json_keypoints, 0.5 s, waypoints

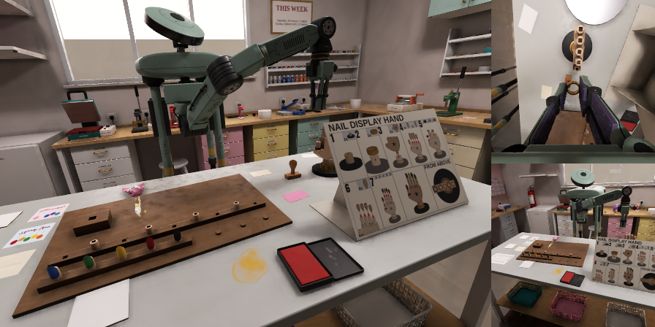R 551 419 280, -1 -1 -100, 98 19 -1, 21. Base. Camera 1282 -126 378, -89 31 -34, 34 94 -6
{"arm": {"points": [552.5, 419.6, 400.1, 531.0, 415.1, 280.4, 571.5, 422.8, 279.9]}, "base": [0.0, 0.0, 0.000]}

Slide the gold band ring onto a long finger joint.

{"arm": {"points": [549.4, 498.4, 399.9, 539.7, 497.1, 279.9, 559.7, 500.2, 279.9]}}
